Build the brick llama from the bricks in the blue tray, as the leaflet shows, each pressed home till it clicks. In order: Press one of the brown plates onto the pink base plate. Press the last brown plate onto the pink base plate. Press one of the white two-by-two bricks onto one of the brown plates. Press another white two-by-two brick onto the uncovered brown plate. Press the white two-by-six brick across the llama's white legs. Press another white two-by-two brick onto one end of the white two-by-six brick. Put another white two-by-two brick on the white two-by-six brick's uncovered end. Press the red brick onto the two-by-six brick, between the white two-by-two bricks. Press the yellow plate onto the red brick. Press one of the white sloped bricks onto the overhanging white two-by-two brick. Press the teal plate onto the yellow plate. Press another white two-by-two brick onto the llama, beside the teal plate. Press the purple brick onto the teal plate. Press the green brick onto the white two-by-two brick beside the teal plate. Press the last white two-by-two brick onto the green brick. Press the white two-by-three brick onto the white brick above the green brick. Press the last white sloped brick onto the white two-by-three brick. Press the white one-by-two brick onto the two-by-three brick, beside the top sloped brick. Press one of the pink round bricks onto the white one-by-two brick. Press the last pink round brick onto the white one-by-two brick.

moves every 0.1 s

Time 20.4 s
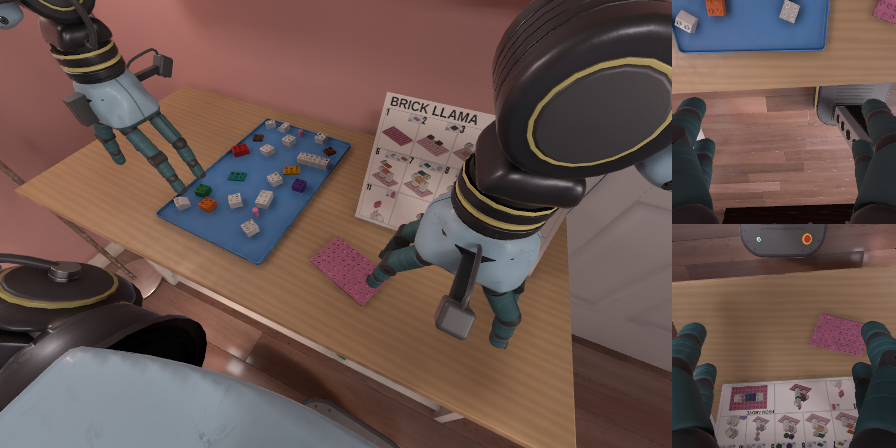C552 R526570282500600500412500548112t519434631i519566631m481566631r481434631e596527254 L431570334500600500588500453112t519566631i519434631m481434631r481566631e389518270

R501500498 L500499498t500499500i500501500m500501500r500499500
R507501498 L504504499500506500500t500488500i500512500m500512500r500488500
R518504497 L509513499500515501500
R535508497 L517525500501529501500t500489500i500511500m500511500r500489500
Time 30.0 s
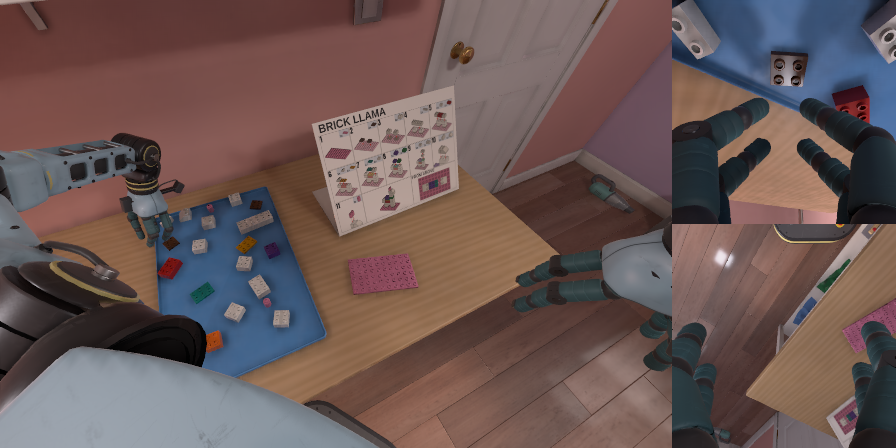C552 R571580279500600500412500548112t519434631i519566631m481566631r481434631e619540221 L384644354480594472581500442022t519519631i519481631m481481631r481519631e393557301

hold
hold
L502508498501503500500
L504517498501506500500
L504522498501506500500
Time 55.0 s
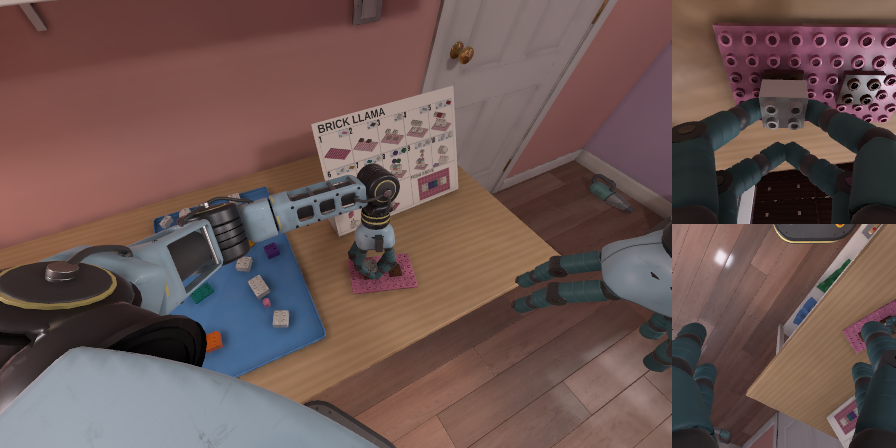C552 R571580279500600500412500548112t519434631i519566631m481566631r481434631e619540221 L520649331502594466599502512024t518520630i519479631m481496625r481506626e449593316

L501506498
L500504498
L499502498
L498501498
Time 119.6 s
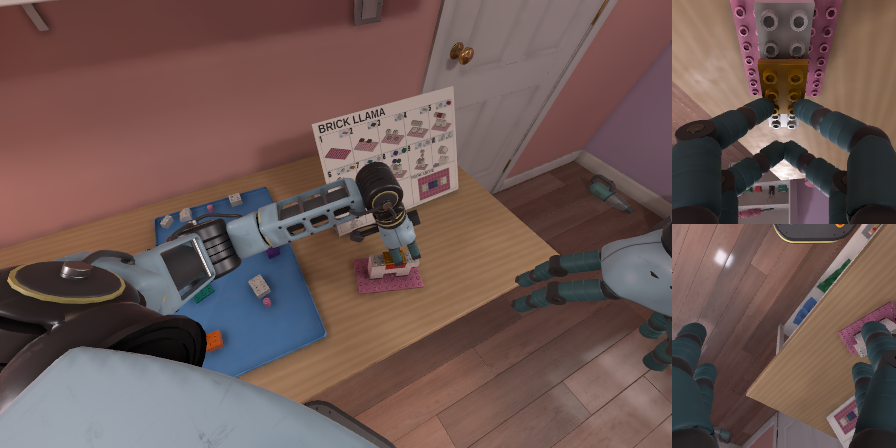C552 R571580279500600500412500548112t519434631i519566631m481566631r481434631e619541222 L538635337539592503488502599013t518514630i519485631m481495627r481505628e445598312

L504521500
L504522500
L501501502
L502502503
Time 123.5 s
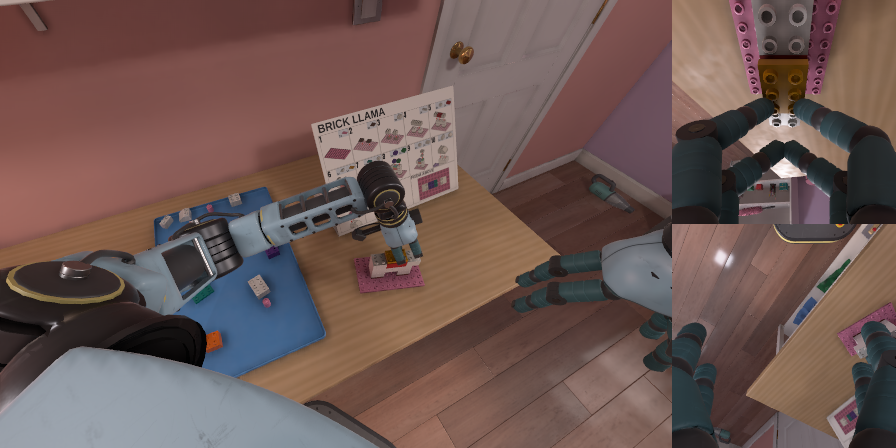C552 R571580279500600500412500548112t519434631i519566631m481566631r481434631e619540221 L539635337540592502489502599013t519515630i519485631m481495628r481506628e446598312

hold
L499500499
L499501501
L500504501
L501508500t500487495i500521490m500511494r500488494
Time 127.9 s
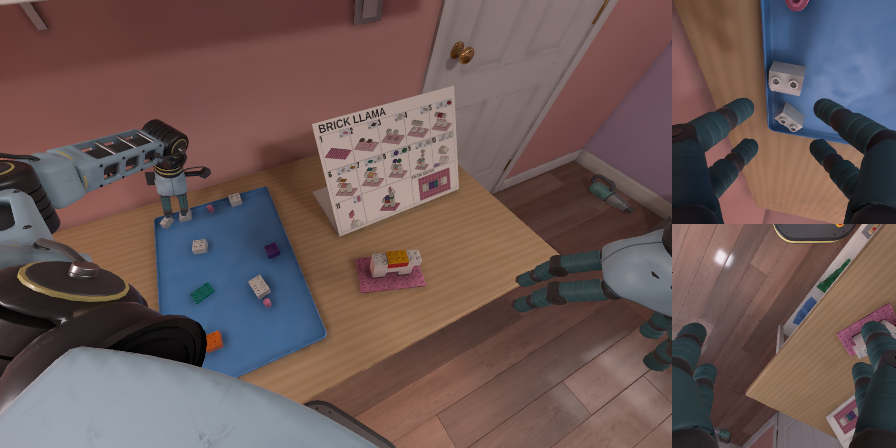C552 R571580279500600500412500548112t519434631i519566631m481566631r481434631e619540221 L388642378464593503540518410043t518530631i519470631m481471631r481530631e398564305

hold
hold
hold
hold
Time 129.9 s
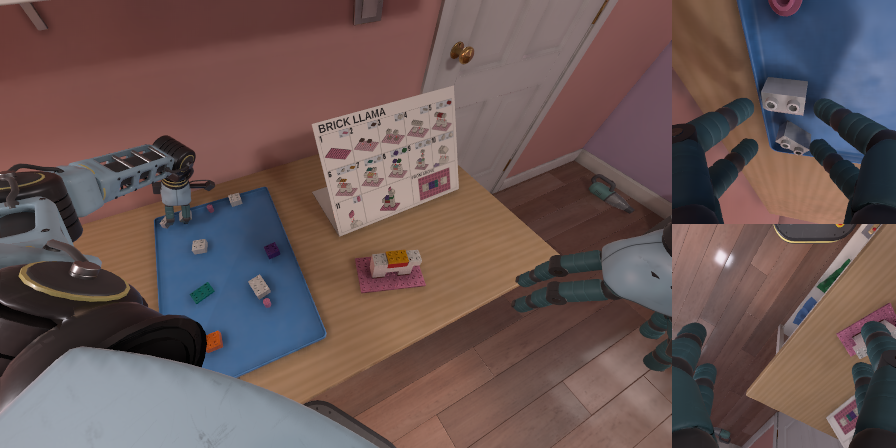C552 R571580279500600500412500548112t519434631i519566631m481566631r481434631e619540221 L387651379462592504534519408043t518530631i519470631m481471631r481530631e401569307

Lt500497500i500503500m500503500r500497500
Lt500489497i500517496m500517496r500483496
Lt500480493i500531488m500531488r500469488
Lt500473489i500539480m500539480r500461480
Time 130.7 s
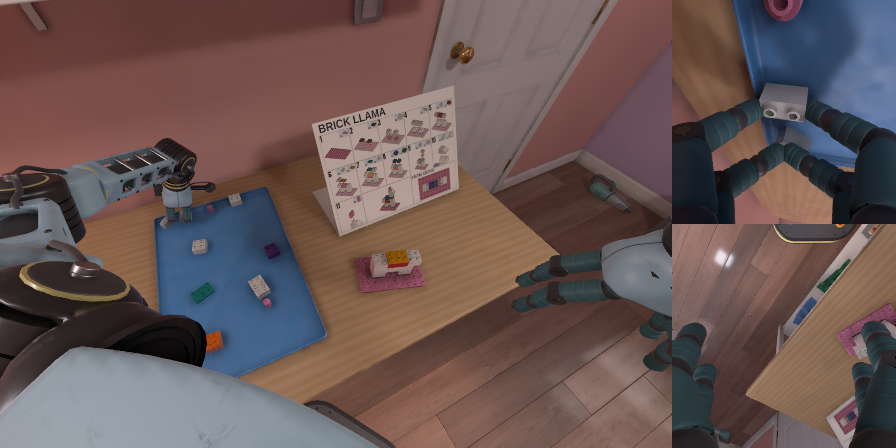C552 R571580279500600500412500548112t519434631i519566631m481566631r481434631e619541221 L387652379462592505534519408025t518520629i519479630m481495625r481505625e401569307

L524467490504488496500t500476490i500537480
L548468482507476492500i500538479m500520487r500480487
L568476475509466489500t500475489
L579484472510461488500
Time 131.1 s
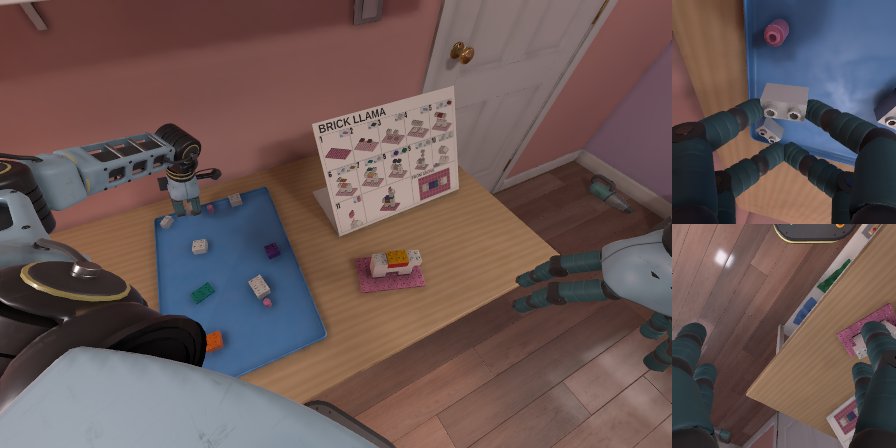C552 R571580279500600500412500548112t519434631i519566631m481566631r481434631e619541221 L400642375467594504554522419025t518520629i519479630m481495625r481505625e397562304

L584490471509459487500
L585492471507457487500
L586492472505456487500
L587491472504456487500
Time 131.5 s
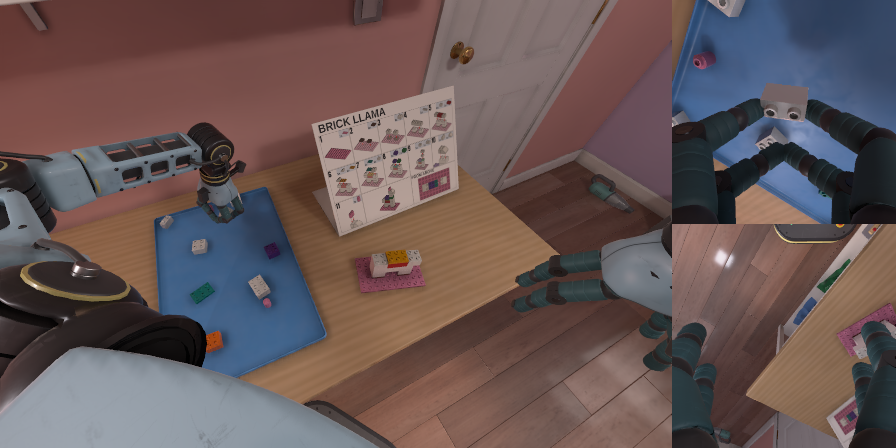C552 R571580279500600500412500548112t519434631i519566631m481566631r481434631e619540221 L425639367478598501585520451025t518520629i519479630m481495625r481505625e397563305

L588491473503456488500
L589490474501455488500
L589490476500454489500
L588490477498454489500
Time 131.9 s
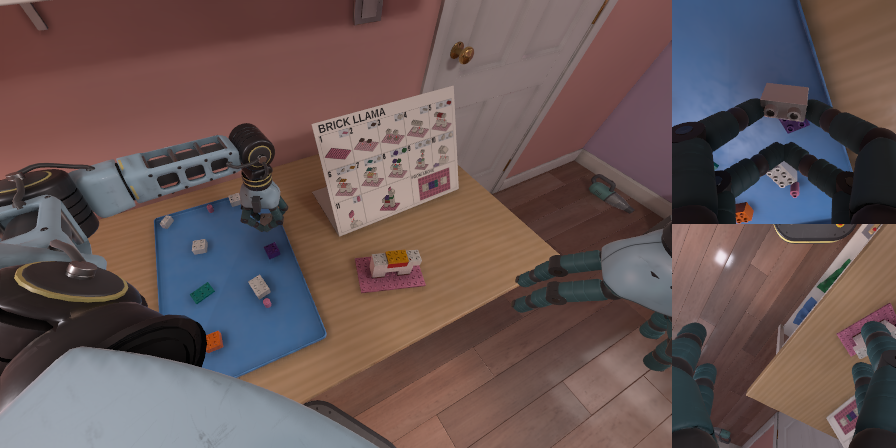C552 R571580279500600500412500548112t519434631i519566631m481566631r481434631e619540221 L459636357494600497599506508025t518520629i519479630m481495625r481505625e404571310

L588489478497455490500
L587489478495455490500
L587489479494455491500
L586489480492455491500
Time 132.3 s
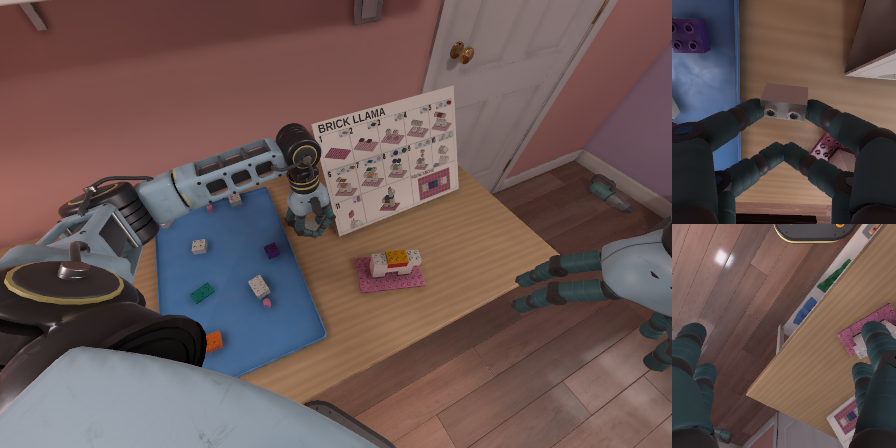C552 R571580279500600500412500548112t519434631i519566631m481566631r481434631e619540221 L485633351506600493585498552025t518520629i519479630m481495625r481505625e419582315

L585489481491455492500
L583489482489455492500
L582488482488455492500
L581489483487455492500
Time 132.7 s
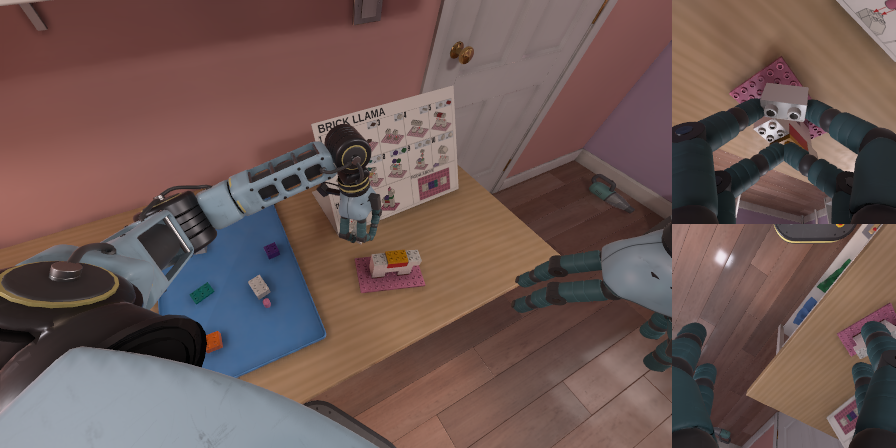C552 R571580279500600500412500548112t519434631i519566631m481566631r481434631e619540221 L518629344522597489541502591025t518520629i519479630m481495625r481505625e438590318

L578491484486456493500
L572495485486459494500
L553504489489469496500
L532512493493480497500
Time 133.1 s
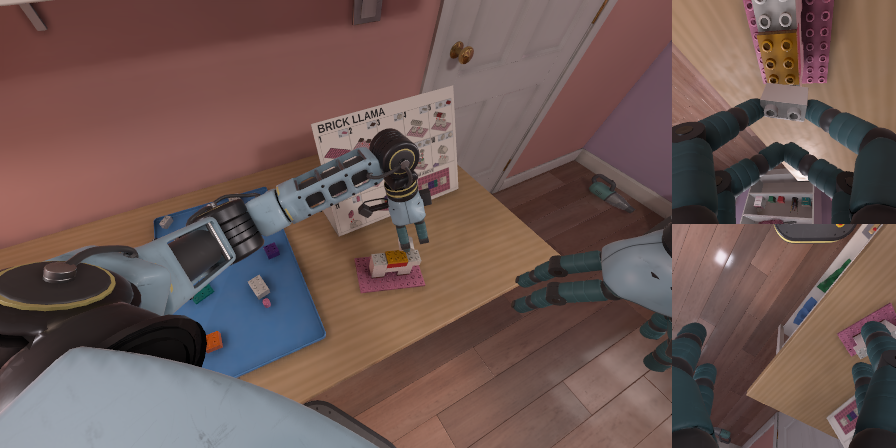C552 R571580279500600500412500548112t519434631i519566631m481566631r481434631e619540221 L542628339533593486496516599025t518520629i519479630m481495625r481505625e456593316

L514512497
hold
L499503500500499499500
hold
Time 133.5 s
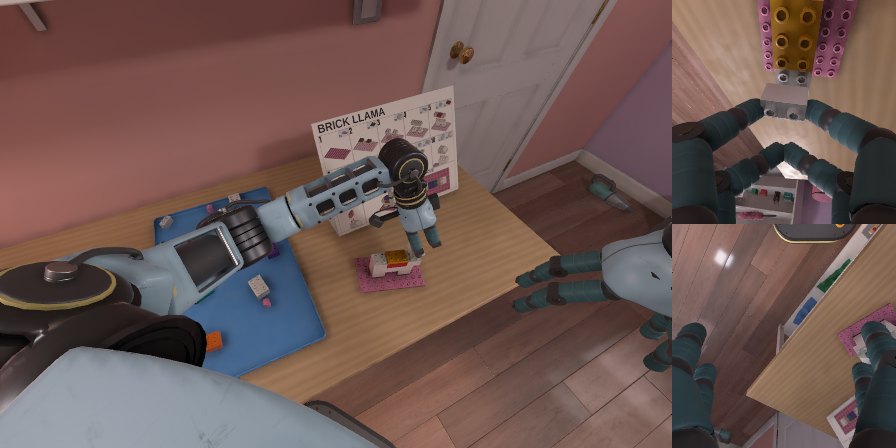C552 R571580279500600500412500548112t519434631i519566631m481566631r481434631e619540221 L547631339536592487488519597025t518520629i519479630m481495625r481505625e458594315

hold
hold
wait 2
L497499500
hold
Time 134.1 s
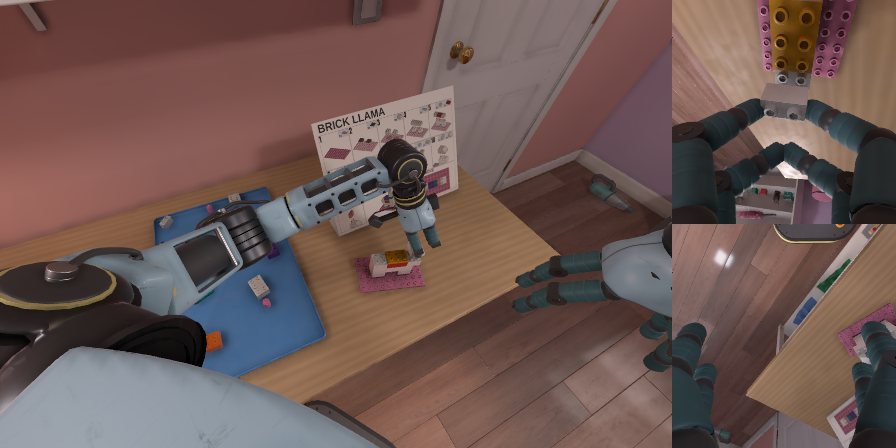C552 R571580279500600500412500548112t519434631i519566631m481566631r481434631e619540221 L546631339536592486488519597025t518520629i519479630m481495625r481505625e458594315

hold
hold
L500500499502500499500
L501500498503500498500
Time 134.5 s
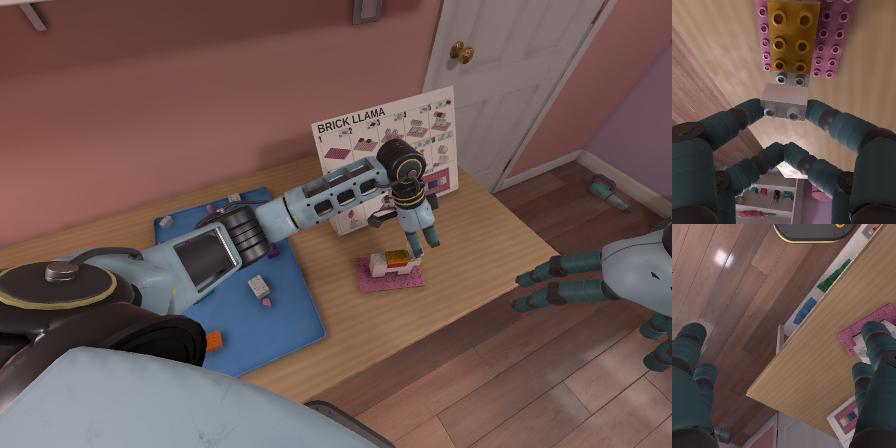C552 R571580279500600500412500548112t519434631i519566631m481566631r481434631e619540221 L546631339537592487488518598025t518520629i519479630m481495625r481505625e457594315

L501505498
L500510499
L499512500
L499510499
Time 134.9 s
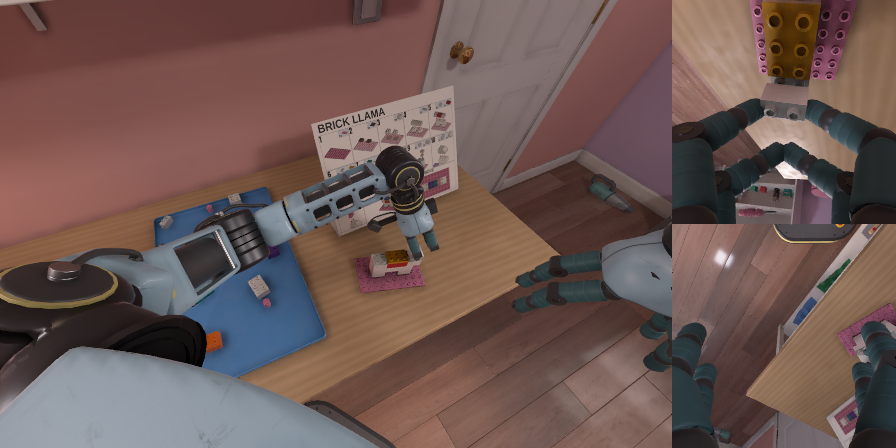C552 R571580279500600500412500548112t519434631i519566631m481566631r481434631e619540221 L546634339538592489488517598025t518520629i519479630m481495625r481505625e457595314

L497506499
L497503499
L497501500
hold
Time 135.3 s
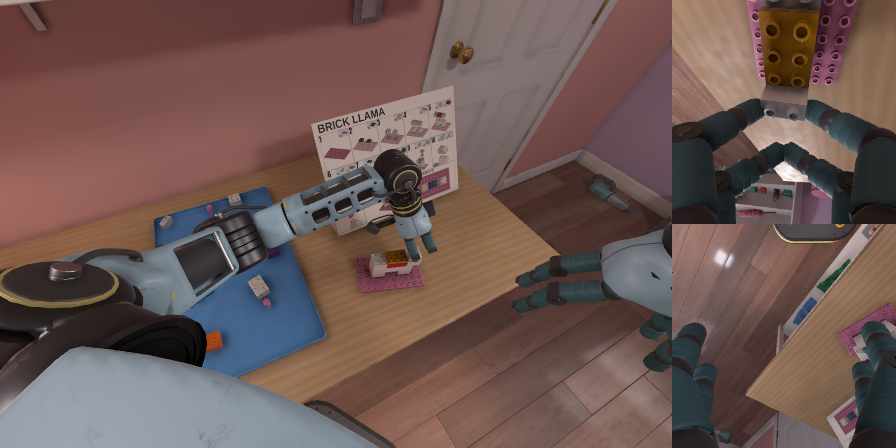C552 R571580279500600500412500548112t519434631i519566631m481566631r481434631e619540221 L546636339538592489488517598025t518520629i519479630m481495625r481505625e456596314

L499500499
L499500498
hold
L499501500
L499501499
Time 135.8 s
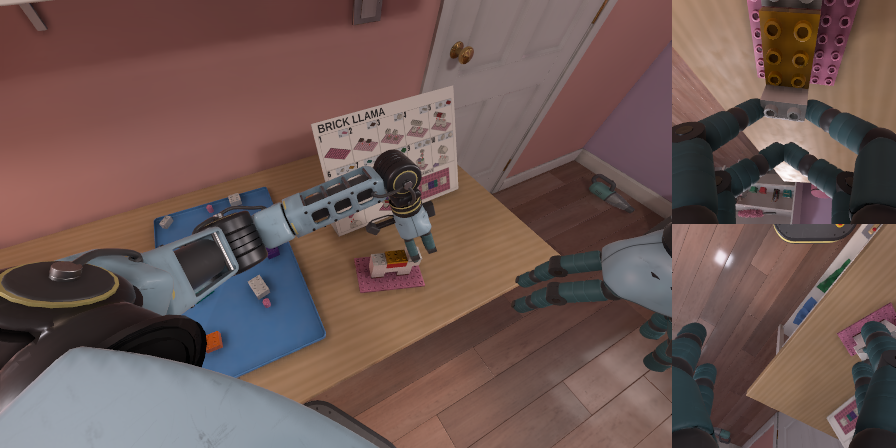C552 R571580279500600500412500548112t519434631i519566631m481566631r481434631e619540221 L546636339538592489488517598025t518520629i519479630m481495625r481505625e456596314

L499501498
L500504499
L500506499
L501509499
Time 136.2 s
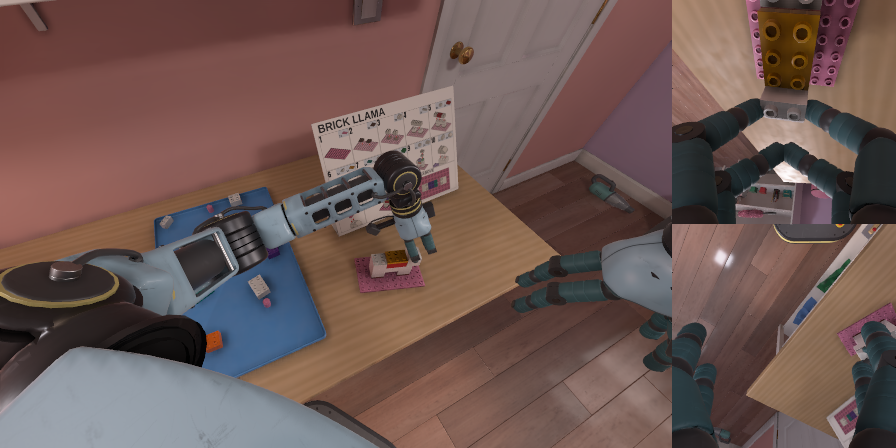C552 R571580279500600500412500548112t519434631i519566631m481566631r481434631e619541222 L546636339538592489488517598025t518520629i519479630m481495625r481505625e456596314

L502511499
hold
hold
hold
L499504499
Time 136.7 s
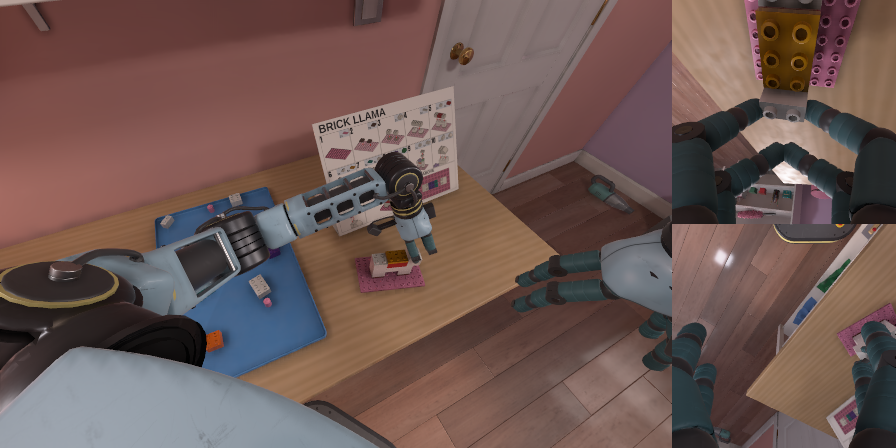C552 R571580279500600500412500548112t519434631i519566631m481566631r481434631e619541222 L547637339537592489488516598025t518520629i519479630m481495625r481505625e458596314

L498499499
L498497499
L499496499
L499494499
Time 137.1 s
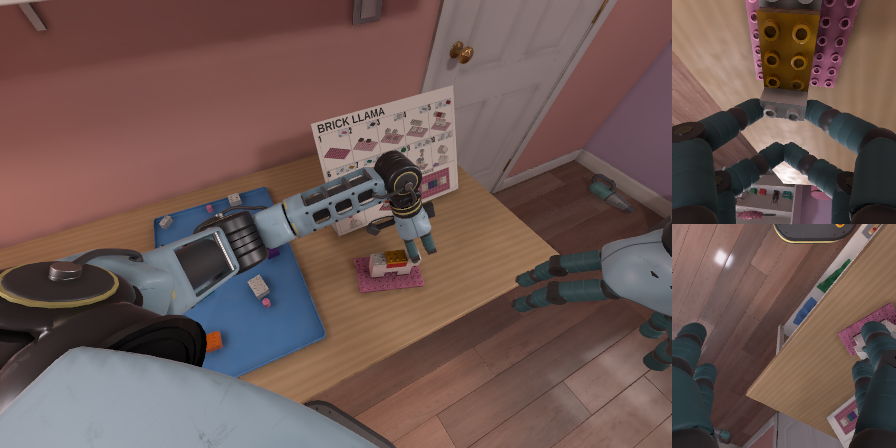C552 R571580279500600500412500548112t519434631i519566631m481566631r481434631e619540221 L546636339537592489488517598025t518520629i519479630m481495625r481505625e456596313

L499494499
L499495499
hold
hold
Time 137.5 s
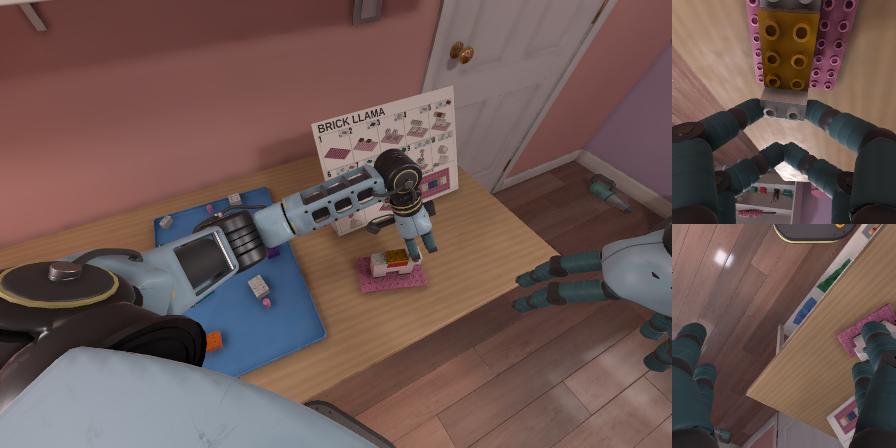C552 R571580279500600500412500548112t519434631i519566631m481566631r481434631e619540221 L546635339538592489488517598025t518520629i519479630m481495625r481505625e456595314

hold
hold
L499502499
L499505499
L499507499
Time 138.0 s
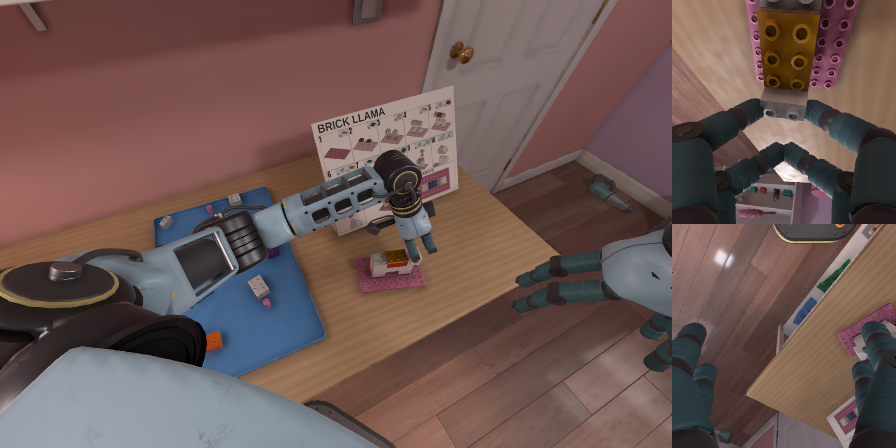C552 R571580279500600500412500548112t519434631i519566631m481566631r481434631e619540221 L546636339538592489488517598025t518520629i519479630m481495625r481505625e456596314

L500507499
L500507499
L500509499
L501509499
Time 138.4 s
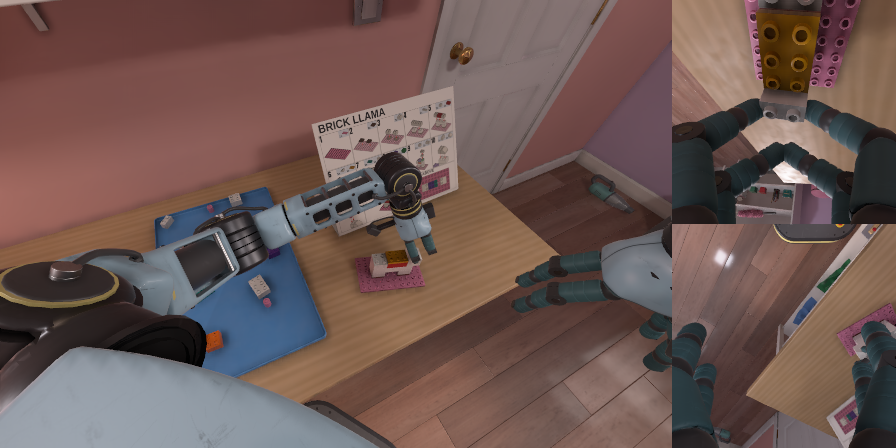C552 R571580279500600500412500548112t519434631i519566631m481566631r481434631e619541222 L546637339538592489488516598025t518520629i519479630m481495625r481505625e457596314

hold
hold
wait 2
L499504499500500500500t500487496i500521493m500510495r500490495
L498500499t500501500i500501500m500501500r500500499
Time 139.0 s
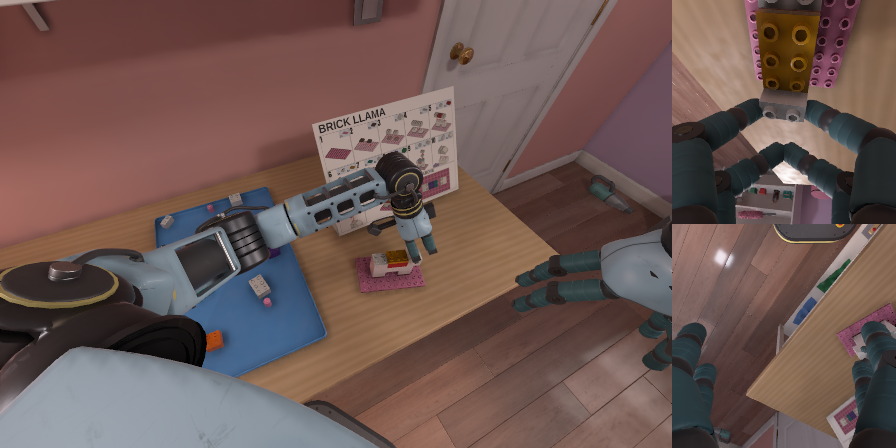C552 R571580279500600500412500548112t519434631i519566631m481566631r481434631e619541222 L547637339537592489488516598025t518520629i519479630m481495625r481505625e457596314

L498500499t500502500i500498500m500498500r500502500
L498498499t500504500i500496500m500496500r500504500
L495487498501502499500t500508500i500493500m500486502r500514502
L488476496502507500500t500510501i500491500m500483504r500517504
